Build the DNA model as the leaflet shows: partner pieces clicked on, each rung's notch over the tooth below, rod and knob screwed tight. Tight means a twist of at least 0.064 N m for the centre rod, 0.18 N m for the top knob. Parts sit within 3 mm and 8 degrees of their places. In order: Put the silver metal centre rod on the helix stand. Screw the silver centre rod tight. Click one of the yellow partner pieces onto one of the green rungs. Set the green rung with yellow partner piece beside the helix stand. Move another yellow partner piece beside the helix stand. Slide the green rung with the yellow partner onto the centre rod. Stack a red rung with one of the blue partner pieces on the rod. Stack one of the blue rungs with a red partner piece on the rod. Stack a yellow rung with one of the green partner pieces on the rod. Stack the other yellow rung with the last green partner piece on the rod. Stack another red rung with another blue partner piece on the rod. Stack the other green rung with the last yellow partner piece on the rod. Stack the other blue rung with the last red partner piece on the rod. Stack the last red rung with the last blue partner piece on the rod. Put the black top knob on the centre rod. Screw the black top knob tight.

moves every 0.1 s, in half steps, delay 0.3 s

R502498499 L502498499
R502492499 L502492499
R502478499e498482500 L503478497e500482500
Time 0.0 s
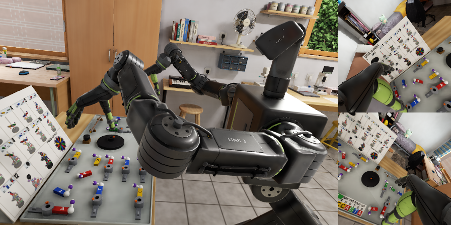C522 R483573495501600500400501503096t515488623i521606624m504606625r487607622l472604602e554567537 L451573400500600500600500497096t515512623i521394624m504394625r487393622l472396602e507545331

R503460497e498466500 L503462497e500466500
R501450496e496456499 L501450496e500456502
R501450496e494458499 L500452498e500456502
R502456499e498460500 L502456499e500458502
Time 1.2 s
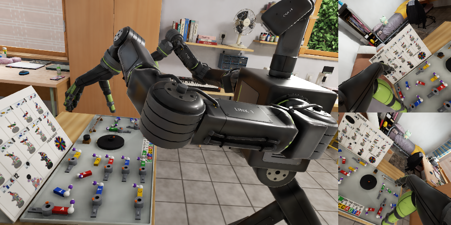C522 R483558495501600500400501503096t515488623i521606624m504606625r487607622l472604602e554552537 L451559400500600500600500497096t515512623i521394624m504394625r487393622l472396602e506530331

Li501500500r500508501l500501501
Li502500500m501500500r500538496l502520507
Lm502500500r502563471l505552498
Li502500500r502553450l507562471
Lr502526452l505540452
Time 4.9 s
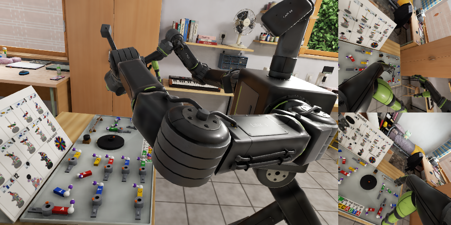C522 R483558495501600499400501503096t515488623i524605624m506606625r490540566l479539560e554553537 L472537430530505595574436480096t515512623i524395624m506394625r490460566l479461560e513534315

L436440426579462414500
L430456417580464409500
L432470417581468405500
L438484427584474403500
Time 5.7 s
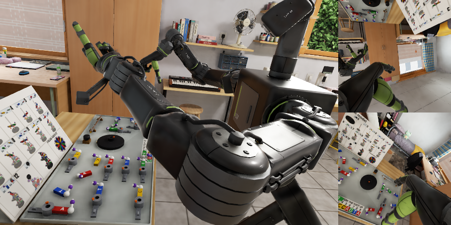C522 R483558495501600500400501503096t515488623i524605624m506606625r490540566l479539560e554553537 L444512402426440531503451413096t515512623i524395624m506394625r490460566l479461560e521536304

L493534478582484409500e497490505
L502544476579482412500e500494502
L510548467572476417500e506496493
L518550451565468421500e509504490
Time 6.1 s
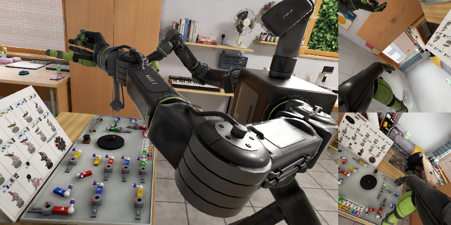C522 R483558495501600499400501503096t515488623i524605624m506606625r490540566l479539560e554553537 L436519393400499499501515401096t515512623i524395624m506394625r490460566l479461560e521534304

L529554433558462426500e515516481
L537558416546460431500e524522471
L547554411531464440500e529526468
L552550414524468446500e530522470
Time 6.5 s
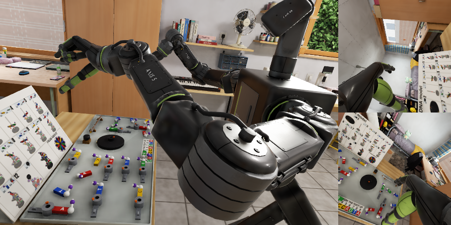C522 R483558495501600499400501503096t515488623i524605624m506606625r490540566l479539560e554553537 L439533384420559496542552426096t515512623i524395624m506394625r490460566l479461560e522534303

L557546421518470451500e530522472
L560538430513474456500e529516476
L560534439508478461500e526516478
L558528448505480464500e523514481
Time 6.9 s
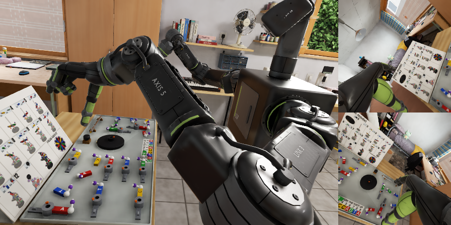C522 R483558495501600500400501503096t515488623i524605624m506606625r490540566l479539560e554553537 L451546366455589498580539454096t515512623i524395624m506394625r490460566l479461560e529539296

L554522456503484470500e523506483
L550516463502488474500e522508487
L543512469503490478500e515510491
L534508478502492484500
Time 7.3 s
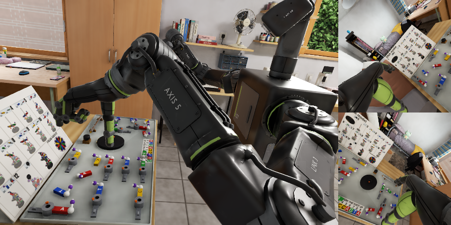C522 R483558495501600499400501503096t515488623i524605624m506606625r490540566l479539560e554553537 L465554353483598499594516471096t515512623i524395624m506394625r490460566l479461560e535543290

L525506483499494487500
L517502490500496492500
R502498500
hold
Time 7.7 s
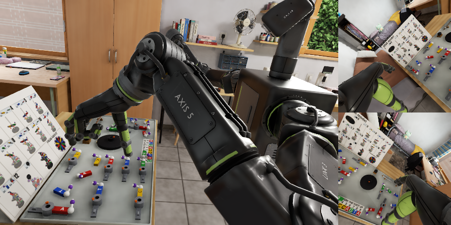C522 R483558495501600500400501503096t515488623i524605624m506606625r490540566l479539560e554553537 L473557348496600500597504478096t515512623i524395624m506394625r490460566l479461560e539545287

L502498499
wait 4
L504496499
hold
hold
hold
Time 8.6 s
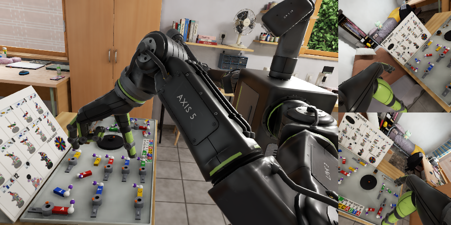C522 R483558495501600500400501503096t515488623i524605624m506606625r490540566l479539560e554553537 L475558346500600500598500479096t515512623i524395624m506394625r490460566l479461560e540544287

R502498499
R501498494498500501500
R501500488494498501500e505496503
R501500480487498501500e507496504
R503500470481498502500e509500504
R503500462477498501500e507502504
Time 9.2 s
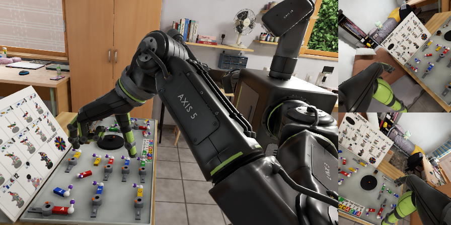C522 R483558494500600498400500503096t515488623i524605624m506606625r490540566l479539560e554553537 L476558346500600500598500479096t515512623i524395624m506394625r490460566l479461560e541544287

R505500456471498499500e509498504
R507496448465498500500e513498505
R511494441459498498500e515500506
R514490435454500495500e515500506
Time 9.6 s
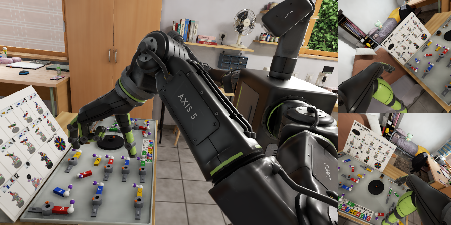C522 R483559486500599483400501501096t515488623i524605624m506606625r490540566l479539560e555552537 L476558346500600500598500479096t515512623i524395624m506394625r490460566l479461560e540544287

R517484432449502491500e517496506
R519474431441504488500e519494507
R521466433434506482500e521494507
R522458437429508478500e525498508
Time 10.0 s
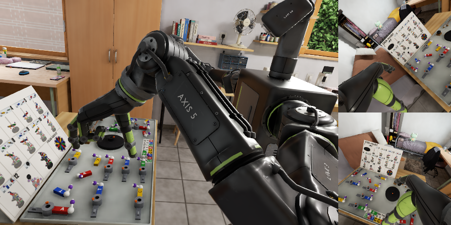C522 R486557472504588453400504500096t515488623i524605624m506606625r490540566l479539560e558552539 L476558346500600500598500479096t515512623i524395624m506394625r490460566l479461560e540544287

R518448443426510474500e523494508
R513438454422514466500e525490508
R508428467417518461500e523492506
R498426485414522456500e525494506
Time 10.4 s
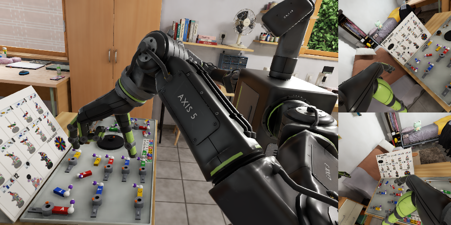C522 R490548456511553416402519500096t515488623i524605624m506606625r490540566l479539560e563551540 L476558346500600500598500479096t515512623i524395624m506394625r490460566l479461560e541544287

R486428505411524451500e527492507
R475434527408526446500e531492508
R463446549407530444500e528490505
R452462569405534442500e528490505
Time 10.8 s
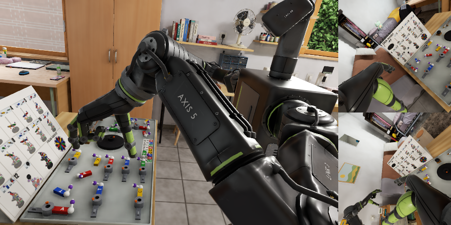C522 R490532449506499400410544494096t515488623i524605624m506606625r490540566l479539560e568549542 L476558346500600500598500479096t515512623i524395624m506394625r490460566l479461560e541544287

R448482586404536439500
R445508604404540437500
R448522602400538436500
R452516570389522440500e484504500
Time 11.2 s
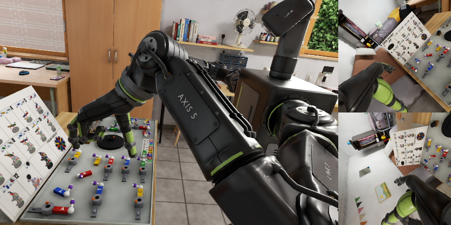C522 R479518463463434434435569468096t515488623i524605624m506606625r490540566l479539560e574547543 L475558346500600500598500479096t515512623i524395624m506394625r490460566l479461560e540544287

R452514536381510442500e460512496
R453520513380504444500e447510491
R460536496386504443500e447504491 L500498498
R470544480393504441500e444502486
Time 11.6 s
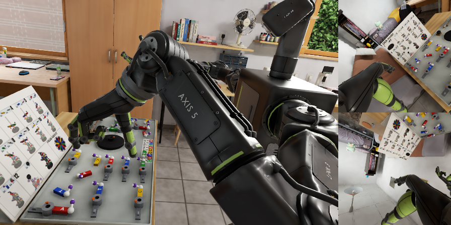C522 R467522483425434494454559434096t515488623i524605624m506606625r490540566l479539560e576546543 L476558346500600500598500479096t515512623i524395624m506394625r490460566l479461560e540544287

R479546468399504440500e444498484
R485542461411508443500e446494485
R491538454423510446500e447490483
R500534451433510446500e448484479
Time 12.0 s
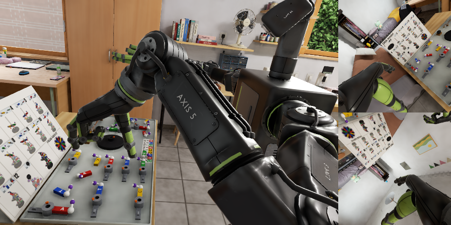C522 R456533484407498535465496407096t515488623i524605624m506606625r490540566l479539560e564548541 L475558346500600500598500479096t515512623i524395624m506394625r490460566l479461560e540544287

R510532476441518446500
R522532510447530448500
R533530527453536449500
R539528526458536453500
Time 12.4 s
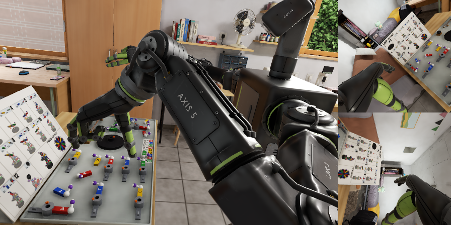C522 R455544474421555528448465422096t515488623i524605624m506606625r490540566l479539560e553545537 L475558346500600500598500479096t515512623i524395624m506394625r490460566l479461560e540544287

R542524521465532456500e495502497
R542520514471528460500e493506496
R541516508474526463500
R540510506477524468500
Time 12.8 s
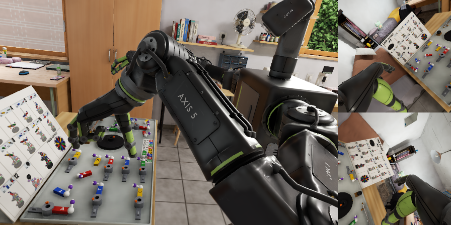C522 R463553479456587519418469453096t515488623i524605624m506606625r490540566l479539560e551544536 L476558346500600500598500479096t515512623i524395624m506394625r490460566l479461560e541544287

R538506505482520473500
R534506504487518476500
R528504503491514479500e493504496
R522500501492510484500
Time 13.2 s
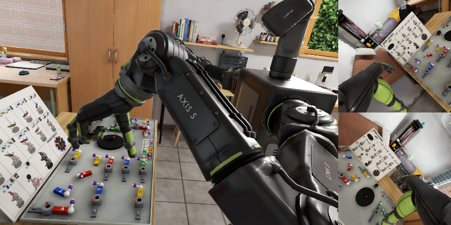C522 R473557480483598507404486475096t515488623i524605624m506606625r490540566l479539560e550544536 L475558346500600500598500479096t515512623i524395624m506394625r490460566l479461560e541544287

R516500502495506488500
R512498501498504493500
hold
hold
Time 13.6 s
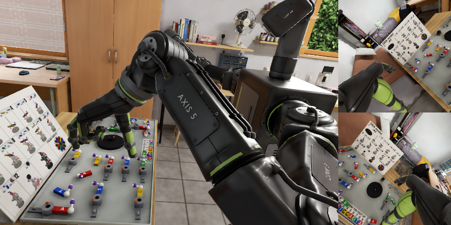C522 R479558481498600501401498485096t515488623i524605624m506606625r490540566l479539560e550544535 L475558346500600500598500479096t515512623i524395624m506394625r490460566l479461560e540544287

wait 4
R504496499
hold
hold
R502498500
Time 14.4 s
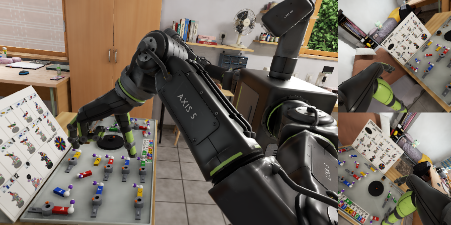C522 R480558481500600500401500486096t515488623i524605624m506606625r490540566l479539560e550544535 L475558346500600500598500479096t515512623i524395624m506394625r490460566l479461560e540544287

R500500500t500503501i500496501m500496500 L504498499500502500500t500497501i500504501m500504500
R493512502498502500500t500512501i500485501m500488500 L519496488500516500500t500488501i500515501m500512500
R480532505494504499500m500488500 L542496473500536500500m500512500
R465556508492506500500t500512500i500489500m500488500 L571496454500552500500t500488500i500511500m500512500
R450578510492508500500t500511500i500489500m500488500 L596496437500560500500t500489500i500511500m500512500
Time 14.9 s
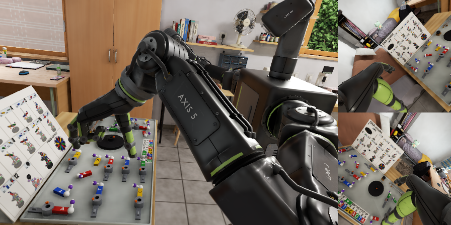C522 R480558481500600500401500486096t515489624i524602625m506604625r490540566l479539560e549544535 L476558346500600500597500477096t515511624i524398625m506396625r490460566l479461560e541544287

R441592512490510500500t500513500i500488500m500488500 L593496439500558500500t500487500i500512500m500512500
R437598513490510500500t500513500i500489500m500488500 L576494453502552500500t500487500i500511500m500512500
R436600517489510501500t500511500i500488500m500488500 L544496474502532500500t500489500i500512500m500512500
R434600517489508501500t500510500i500488500m500488500 Lt500490500i500505500m500511500
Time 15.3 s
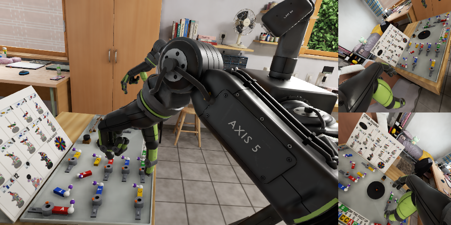C522 R471572482501600494400501491065t515506624i524584626m506587625r490540566l479539560e549549535 L493557335500600499581500442065t515494624i524416626m506413625r490460566l479461560e559544279

R436600515489508501500t500509500i500494500m500489500 L502498500500502498500t500492500i500506500m500505500
R439598514489510501500t500508500i500496500m500495500 Lt500497500m500504500
R450580512491508502500t500503500m501497500 L502498500t500497500
R463558509493506502500 Lt500496499i499503499m500504499l500500499
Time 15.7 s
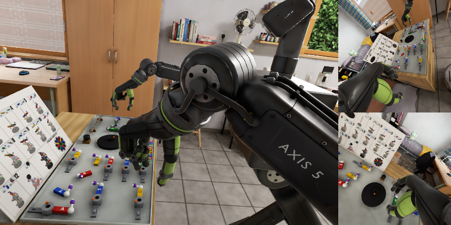C522 R456594485501599485400501498036t515520624i524569626m506572625r490540566l479539560e546557532 L500557330499600500568501427038t515480624i524427626m506428625r490460566l479461560e572541276

R480530505t500504499i499497499m500496499l500500499e488508489 Lt500499500i500500499m501500500l500501500
R494510501500502502500t500502500i500499500m500499500l500499500 Li500499500l500501500
Rl500499500 Ll501500500
Ri500501500l501500500 Ll500499500
